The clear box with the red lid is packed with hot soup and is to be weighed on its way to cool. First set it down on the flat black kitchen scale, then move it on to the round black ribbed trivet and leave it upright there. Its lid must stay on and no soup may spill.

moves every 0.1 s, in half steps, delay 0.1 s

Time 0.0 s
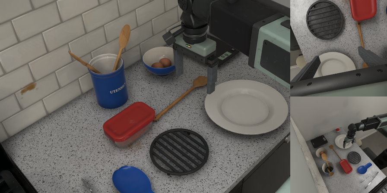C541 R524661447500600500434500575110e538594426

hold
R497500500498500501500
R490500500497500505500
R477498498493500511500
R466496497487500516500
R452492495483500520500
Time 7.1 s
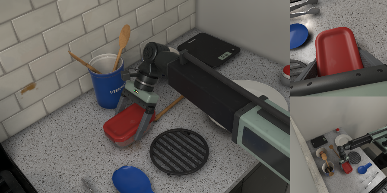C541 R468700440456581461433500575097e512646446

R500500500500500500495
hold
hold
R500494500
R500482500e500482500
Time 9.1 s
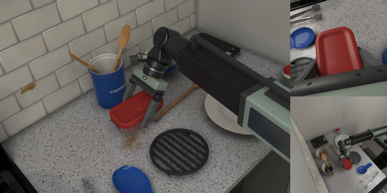C541 R477688443453581465440499580097e523634446

R598500546500528500500
R597500552499530498500
R594500557499532498500
R592500561502532499500
R587500568502532499500
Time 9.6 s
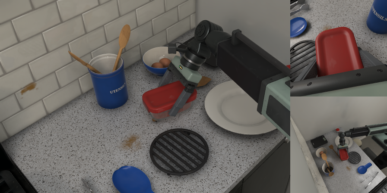C541 R503688457445581479464500593097e550634448

R583500572500534500500
R579500580500536500500
R574500584502536499500
R567500590502536499500
R561500595500536500500
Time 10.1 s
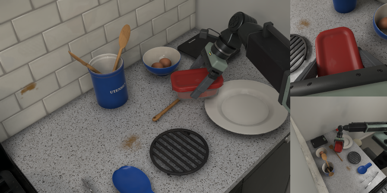C541 R525688478441581498496500600097e572634455

R554500600500534500500
R550500604502534499500
R541500606502536499500
R535498608500536500500
R526498610500534500500
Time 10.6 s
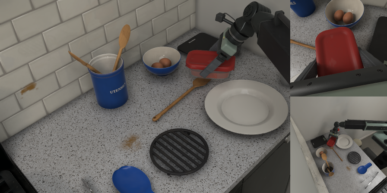C541 R539688505444581517529500596097e582634469

R521500613502532499500
R515500612502532499500
R511498613502532499500
R503498614503530500500
R498498611501530502500
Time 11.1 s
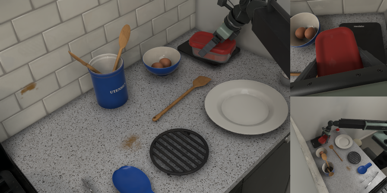C541 R545688536452581533557500582097e582634489

R494498596500526500500
R494498578502520499500
R494496552502512499500
R494496531503508500500
R496498514
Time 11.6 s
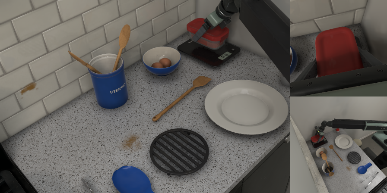C541 R545688559460581543573500569097e576634507

R497500503500500500500
hold
R499498498
hold
hold
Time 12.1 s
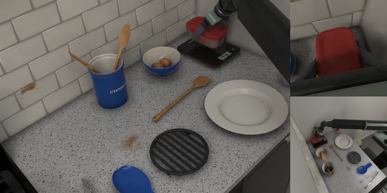C541 R544688562460581544574500567097e575634508

R500504500e502506499
R500516500e502520499
R502530499e502532499
R500536497e500538497
R500530497e500532497
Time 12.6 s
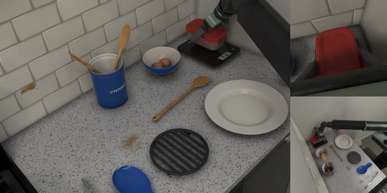C541 R544691562460581544574500567097e575637508

R500514500e500516500
Re498504501
hold
hold
R500498500
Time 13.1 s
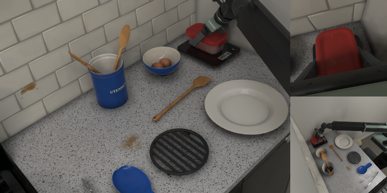C541 R544696562460581544574500567097e576641508

hold
hold
hold
R500500500500500500513
hold
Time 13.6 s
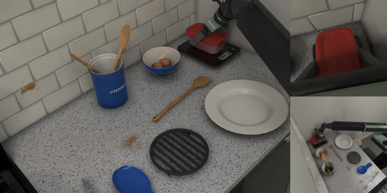C541 R544695562460581544574500567097e575641508

hold
hold
hold
hold
hold
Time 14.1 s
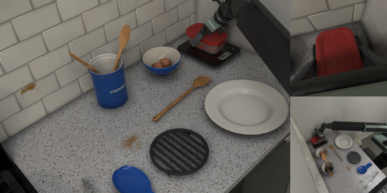C541 R544695562461581544574500567110e575641508

hold
hold
hold
hold
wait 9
R500500500501500502484
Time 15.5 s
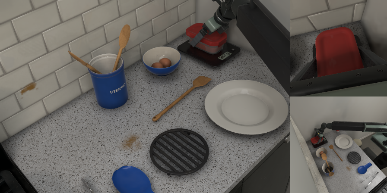C541 R544695562461581544574500567110e575641508

hold
R500500500500500500500
hold
hold
hold
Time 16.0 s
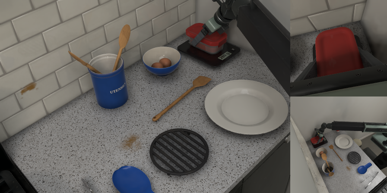C541 R544696562460580544574500567097e576642508

R502496499500500500495
R502486499e500484500
R500470500e498470501
R499462498e498464501
R500468497e500470500
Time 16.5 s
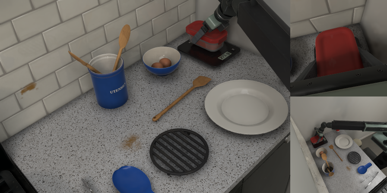C541 R544693562460580544574500567097e576639508

R502484499e500484500
hold
hold
hold
hold
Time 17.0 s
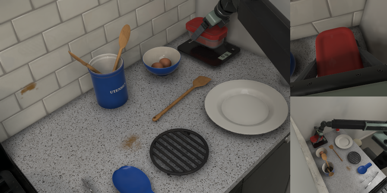C541 R544689562460580544574500567097e576634508

R501498489500498500500
R502498475500496500500
R504498455500492500500
R505498437499486498500
R504498414497482500500
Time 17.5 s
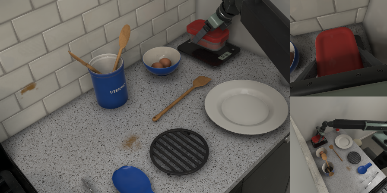C541 R544688555458580542571500571097e577635503

R503500397498478501500
R500500391500478500500
R499500392500478500500
R493500391497476500500
R490500391499476498500
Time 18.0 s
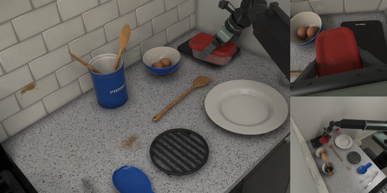C541 R545688526450580533555500583097e582634482

R488500391500476500500
R485498391497476500500
R482500393497476500500
R477500394500474500500
R472500394500474500500
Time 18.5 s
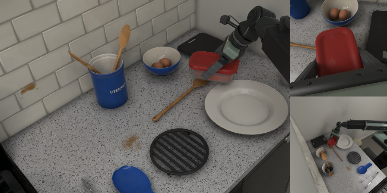C541 R541688497445581521535500594097e583634460

R469500393498476501500
R467500395498476501500
R466500396498476501500
R460500398498476501500
R458500399500476500500
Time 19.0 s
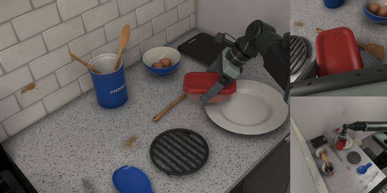C541 R532688468441580508513500599097e579634440

R454502400500476500500
R452500402498476501500
R449500404498476501500
R448498406499476498500
R444498407500476500500
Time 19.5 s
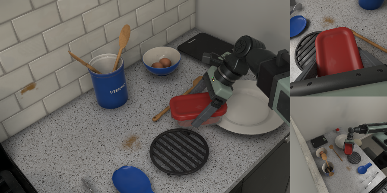C541 R519688441441580494491500600097e569634423

R445498411498476501500
R449500423498480501500
R457500439498484501500
R470498460498490501500
R482498478498494501500
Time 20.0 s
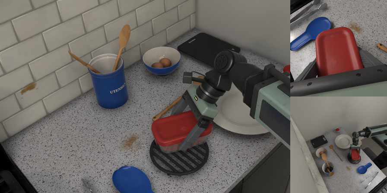C541 R507688421443580484473500596097e557634410

R491498489500496500500
hold
hold
R503500500
hold
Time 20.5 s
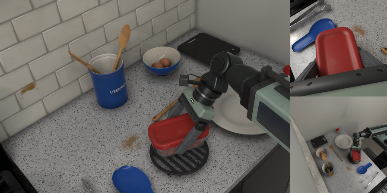C541 R504688418443580482470500595097e555634408

R501506502e501508502
R501520502e501522502
R500534500e500534500
R500536500e502540499
R500528500e503530500
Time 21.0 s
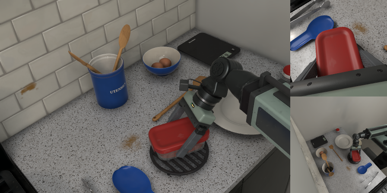C541 R505692418443580482470500596097e555638408

Re500514500
hold
hold
hold
R500498500500500500500
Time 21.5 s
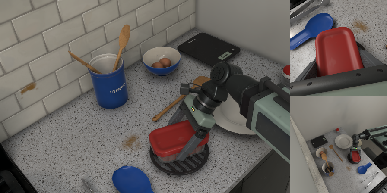C541 R505695418443580482470500596097e555642408

hold
hold
hold
R500502500500500500513
hold
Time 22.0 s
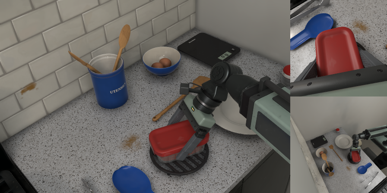C541 R504695418443580482470500596097e555642408

hold
hold
hold
hold
hold
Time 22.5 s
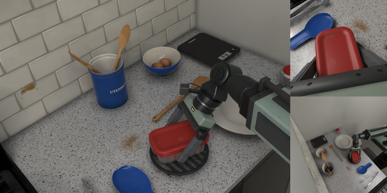C541 R504696418443580482470500596110e555642408

hold
R501496502
R501486502e500486500
R500472500e500472500
R500460500e500462500
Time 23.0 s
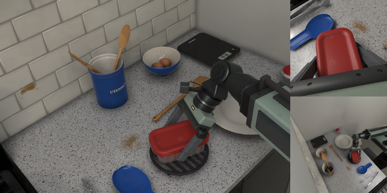C541 R505694418443580482470500596110e555641408

R500448500e506458501
R500442500e507456502
R500446500e506456501
R500448500e503458500
R500450500e502458499
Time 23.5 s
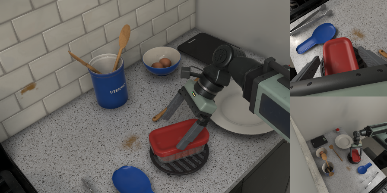C541 R505681418441579482470500596110e556629408

R500450500e500458500
R500450500e502458499
R500450500e502458499
R500456500e499458498
R500470500e493464498
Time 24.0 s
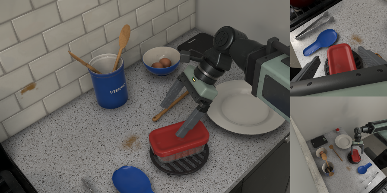C541 R505669418441579482470500596110e556617408

R500486500e496482498
hold
hold
hold
hold
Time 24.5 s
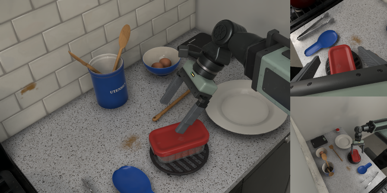C541 R505665418443580482470500595110e555612408

hold
hold
hold
hold
hold
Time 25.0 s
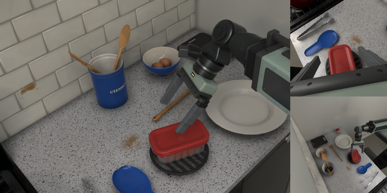C541 R505665418443580482470500596110e555612408

done
